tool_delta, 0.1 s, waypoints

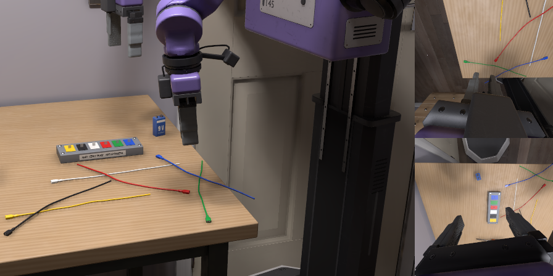R -169 375 1462, 0 100 0, 51 0 -86, 94. L -20 463 1168, 10 99 -1, -11 2 99, 24. Camera 1401, 1 37 93, 100 -3 0

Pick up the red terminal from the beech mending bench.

R500500500 L500522552502495524500
